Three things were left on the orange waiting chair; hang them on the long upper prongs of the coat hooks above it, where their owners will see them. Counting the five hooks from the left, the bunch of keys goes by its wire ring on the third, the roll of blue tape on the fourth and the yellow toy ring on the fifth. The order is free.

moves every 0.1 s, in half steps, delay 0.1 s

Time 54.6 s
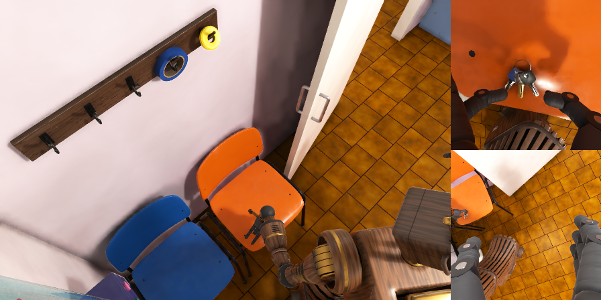C563 R722810406473591533592514537126t500425645i523574647m500574647r477574647e786798329 L534983375491599495564510576045t500532629i523400631m500469631r477397629e556894300

L494512500500502500500
L489524501500504500500
L490526499500504500500
L494522500
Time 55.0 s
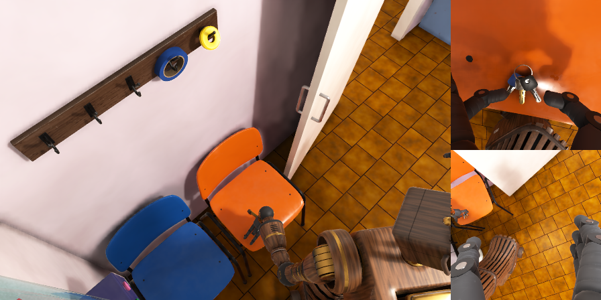C563 R722810406473591533592514537126t500425645i523574647m500574647r477574647e786798329 L532986375491599495566510575045t500532629i523400631m500469631r477397629e556894302

L498518501
L500514500
L501508498
hold
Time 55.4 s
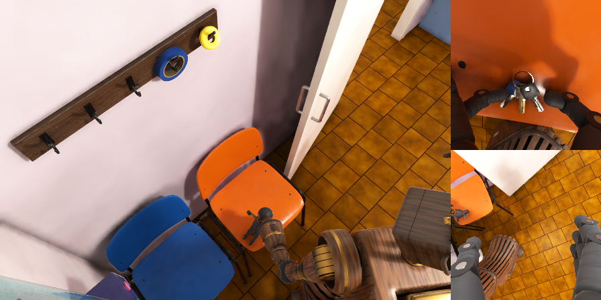C563 R722810406473591533592514537126t500425645i523574647m500574647r477574647e786798329 L532990375491599495566510575045t500532629i523400631m500469630r477397629e556894304

hold
Lt500493500i500497498m500504501
hold
Lm500504501
Lt500501500m500505501
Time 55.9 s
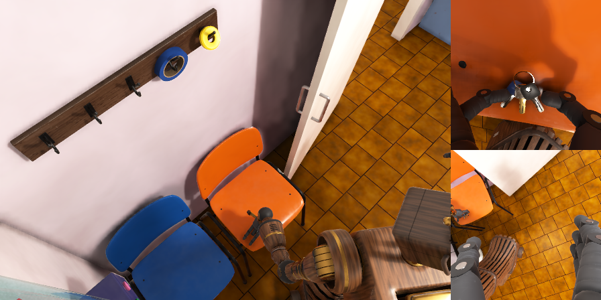C563 R722810406473591533592514537126t500425645i523574647m500574647r477574647e786798329 L532990376491599495566510575039t500528629i523398630m500472630r477397629e556894304

Lt500499499i500501500m500503499
Lt500497498i500504504m500505498r500503502
Li500505504r500504504
Lt500496499i500506505m500504499r500505504
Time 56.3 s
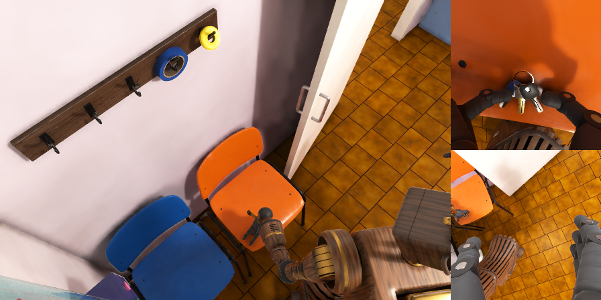C563 R722810407473591533592514537126t500425645i523574647m500574647r477574647e786798329 L532990375491599495566510575033t500527628i523400631m500476629r477400631e556894304

Li500504503r500506505
Lt500497500i500502502r500506504
Lt500497499i500502501m500504499r500505504
R500494500e500498500 L501498502t500496499i500502502m500505499r500505503
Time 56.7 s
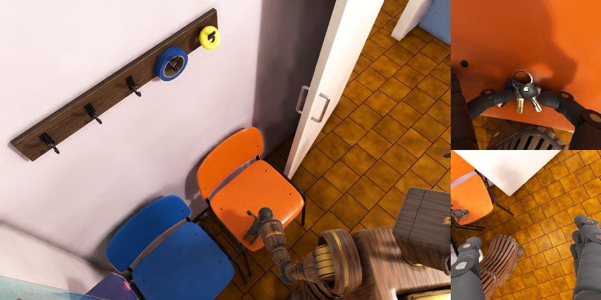C563 R722810406473591533592514537126t500425645i523574647m500574647r477574647e786798329 L532990375490599494566511575031t500526628i523403634m500477629r477406636e556894304

R500484500e500486500 L501486502i500503502r500505503e499484502
R498468499e500468500 L502470501r500503502e500468500
R498454499e500436485 L500454500r500502501e499458498
R500446500e495386461 L500446500i500497497r500501500e497456495
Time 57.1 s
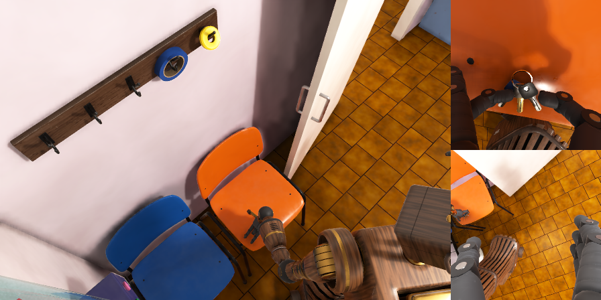C563 R722805407473591533592514537126t500425645i523574647m500574647r477574647e786794329 L532985375491599495566510575030t500525629i523409639m500477630r477411639e556890304

R501446498e492392462 L500446500e497458495
R499456498e498444491 L499456498e499460498
R498462501e500462500 L499462498e500460500
R501462504e500460500 L500460500i500495496r500498499e499460502
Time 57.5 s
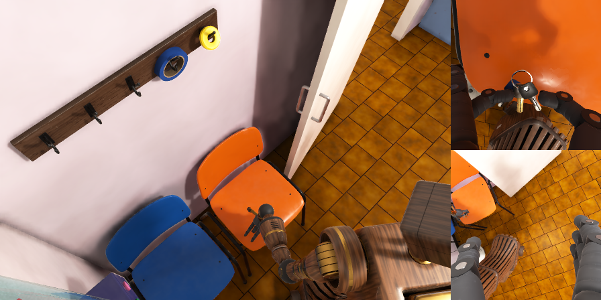C563 R722793406473591533592514537126t500425645i523574647m500574647r477574647e785772323 L532973375491599495566510575030t500525629i523410639m500477630r477412639e556878303

R502462501e504478509 L500462500e501460504
R499472498e509548548 L500474500e504462509
hold
hold
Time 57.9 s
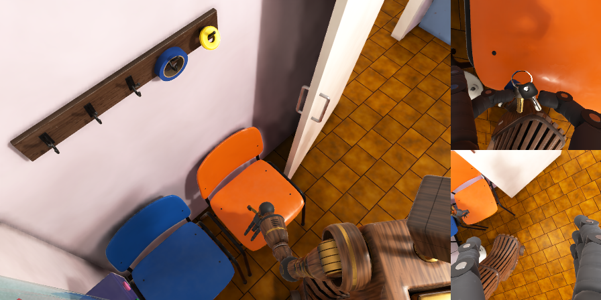C563 R722787406473590533592514537126t500425645i523574647m500574647r477574647e786776329 L532968375491599495566510575030t500525629i523410639m500477630r477410638e556871304

hold
hold
hold
L494482507501502502500
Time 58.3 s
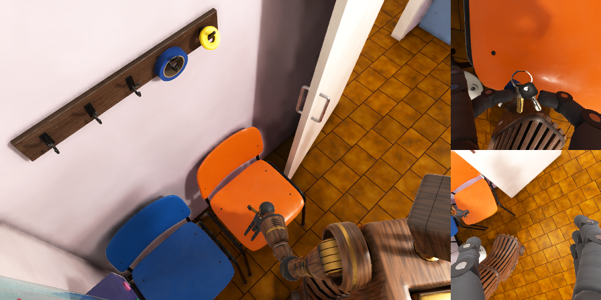C563 R722788406473591533592514537126t500425645i523574647m500574647r477574647e786776329 L532968375491599495566510575030t500525629i523410639m500477630r477410638e556871304

L486464513503502505500
L477444521504500507500
Re501508504 L472426525505500510500
L469412527507502512500
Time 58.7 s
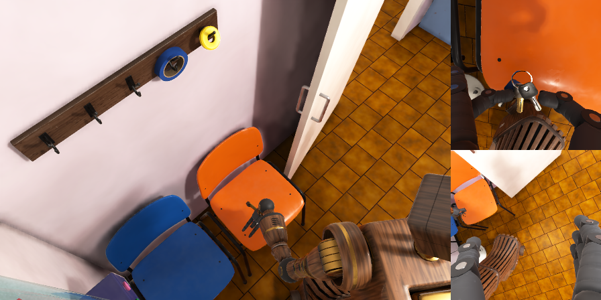C563 R722788406473591533592514537126t500425645i523574647m500574647r477574647e786775329 L527956380485599498566511574030t500525629i523410639m500477630r477410638e553870302

L469406527507502512500
L473402528507502512500
L474400526507502512500
L477400522507502512500
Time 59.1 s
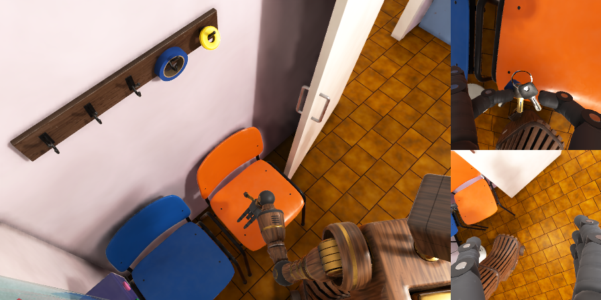C563 R722788407473591533592514537126t500425645i523574647m500574647r477574647e786775329 L521934386476597504566513574030t500525629i523410639m500477630r477410638e547868299

L477398522507502510500
L479398523507502510500
L479398521509502511500
L478400519509502511500
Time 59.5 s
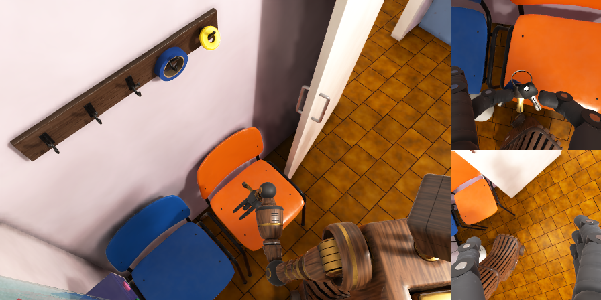C563 R722788406473591533592514537126t500425645i523574647m500574647r477574647e786775329 L517914390469594510566514574030t500525629i523410639m500477630r477410638e541866299

L477400516507502510500
L477398516507504510500
L477398516509504511500
L475398516509502511500
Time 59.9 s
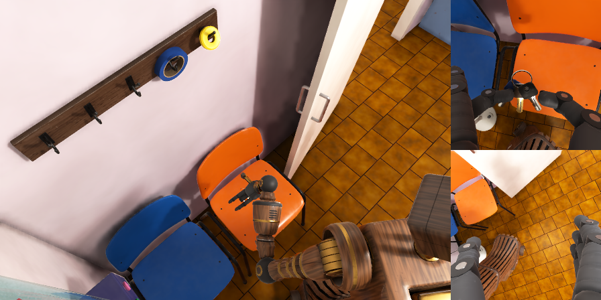C563 R722788407473591533592514537126t500425645i523574647m500574647r477574647e786775329 L511889395460590518567515573030t500525629i523410639m500477630r477410638e528858301

L473398515509502513500
L473400515511504513500
L471400515511504512500
L469400514509502511500
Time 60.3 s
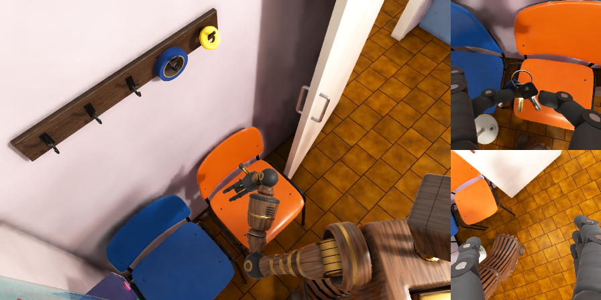C563 R722788407473591533592514537126t500425645i523574647m500574647r477574647e786775329 L504866398453584526567515573030t500525629i523410639m500477630r477410638e516847304

L469400514511502512500
L469400514511502512500
L469400512511502512500
L469400512511502512500
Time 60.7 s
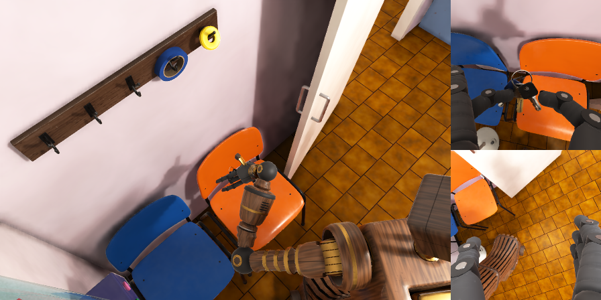C563 R722788407473591533592514537126t500425645i523574647m500574647r477574647e786775329 L498847401447578533567515573030t500525629i523410639m500477630r477410638e507837307

L470398510511504512500
L470398510511502512500
L473398509511502512500
L475400507512502510500
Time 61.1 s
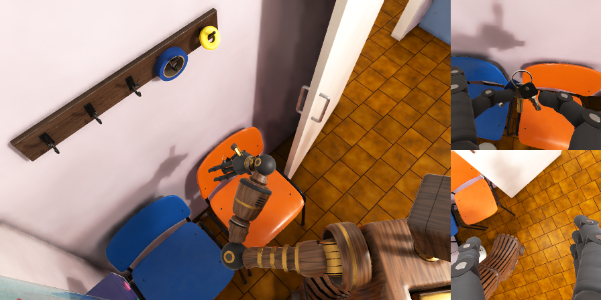C563 R722788406473591533592514537126t500425645i523574647m500574647r477574647e786775329 L492824404441570540567514573030t500525629i523410639m500477630r477410638e498821308

L476398505512502510500
L474396503512504510500
L477396502512504510500
L478396498512504510500
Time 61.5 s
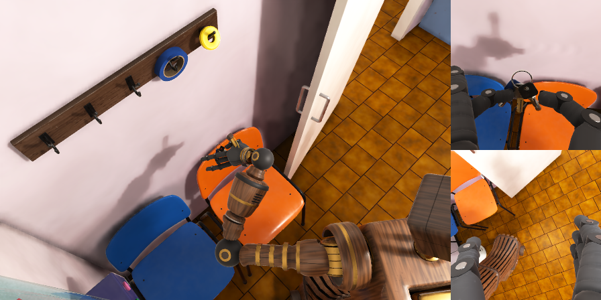C563 R722788406473591533592514537126t500425645i523574647m500574647r477574647e786775329 L485798405437561548568513572030t500525629i523410639m500477630r477410638e493806309

L478398496512504510500
L479398492512504510500
L480398490512504510500
L477398487512504510500
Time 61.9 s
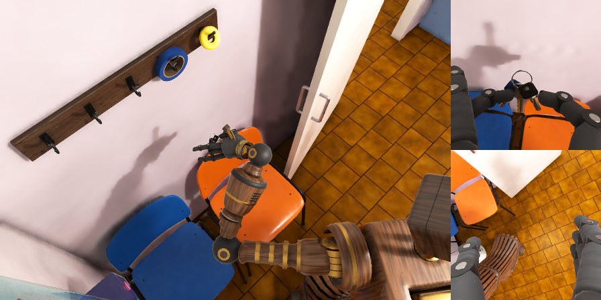C563 R722788407473591533592514537126t500425645i523574647m500574647r477574647e786775329 L481778404435553555569511571030t500525629i523410639m500477630r477410638e492800310

L475398486512504510500
L473398484510504509500
L471400483510504507500
L468402482512502508500
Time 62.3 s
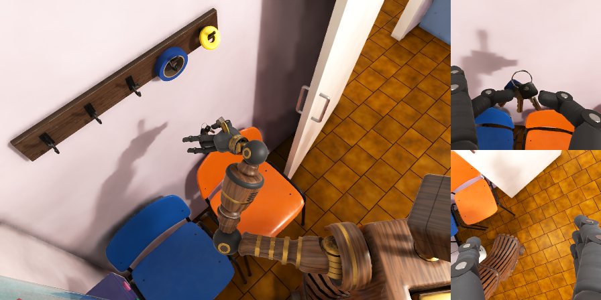C563 R722788406473591533592514537126t500425645i523574647m500574647r477574647e786775329 L475755401434544561571510570030t500525629i523410639m500477630r477410638e493798317

L464402481512502508500
L460404480511502505500
L458406480512502503500
L454408480512502503500
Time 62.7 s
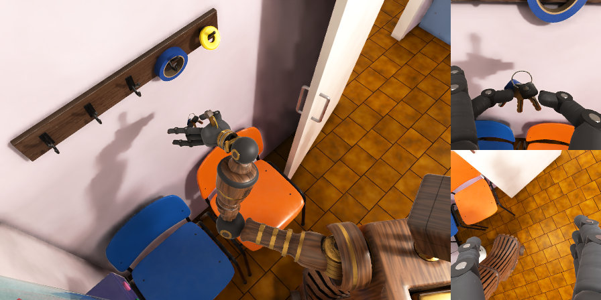C563 R722788406473591533592514537126t500425645i523574647m500574647r477574647e786775329 L465731396434536566572506569030t500525629i523410639m500477630r477410638e496791333

L449410483510500501500
L444410484511500499500
L441412487510500501500
L440412491506500500500
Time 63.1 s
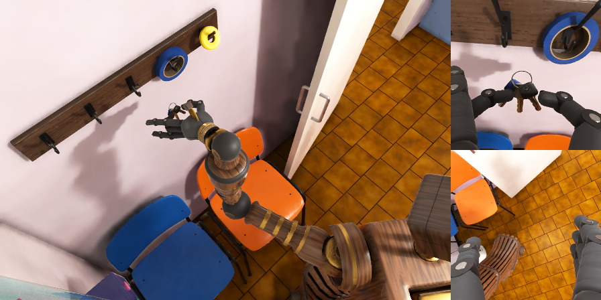C563 R722788407473591533592514537126t500425645i523574647m500574647r477574647e786775329 L453711393435531570573500568030t500525629i523410639m500477630r477410638e502777345

L443414494502500499500
L451428505497500497500
L460446516493500494500
L469464520491500493500
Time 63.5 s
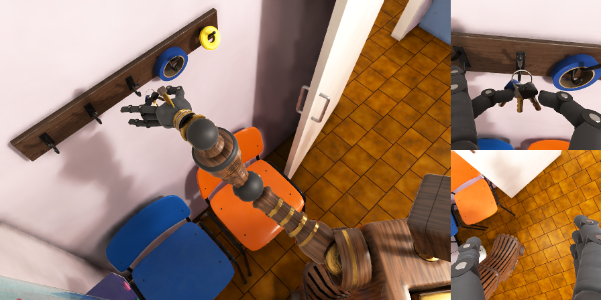C563 R722788406473591533592514537126t500425645i523574647m500574647r477574647e786775329 L443696394438534570575499567030t500525629i523410639m500477630r477410638e509759350

L478480519491498493500
L486492513495498496500t500497500m500506498
hold
hold
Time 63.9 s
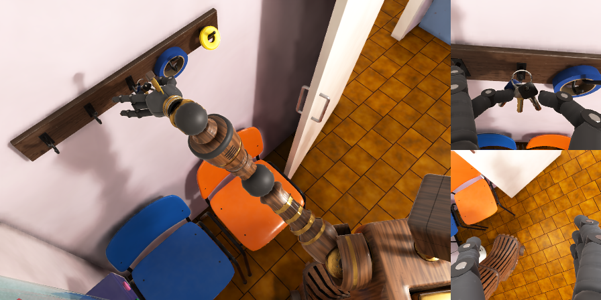C563 R722788406473591533592514537126t500425645i523574647m500574647r477574647e786775329 L439692397439540568575500566030t500525629i523410639m500477630r477410638e516743349

hold
L499500502
L497504503499500498500
L494510505497500497500
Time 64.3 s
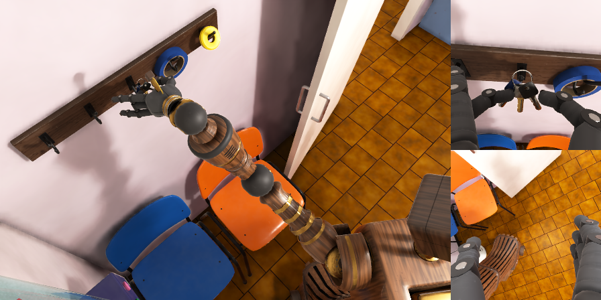C563 R722788407473591533592514537126t500425645i523574647m500574647r477574647e786775329 L439693398439540568574500567030t500525630i523410639m500478630r477410638e516744349

L492512506497500497500
L491512508
L492512506499500498500
L492514506
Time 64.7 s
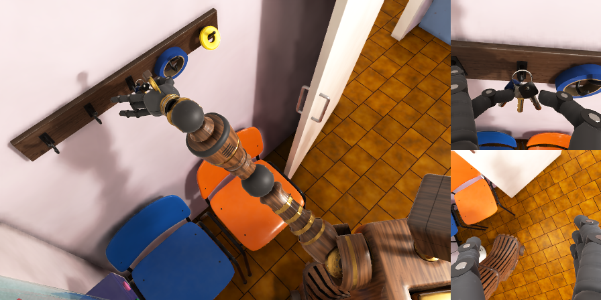C563 R722788407473591533592514537126t500425645i523574647m500574647r477574647e786775329 L437696399440543567574499567030t500525630i523410639m500478630r477410638e516743349

L494512507
L493512509499500498500
L491514508
L492514506498500499500
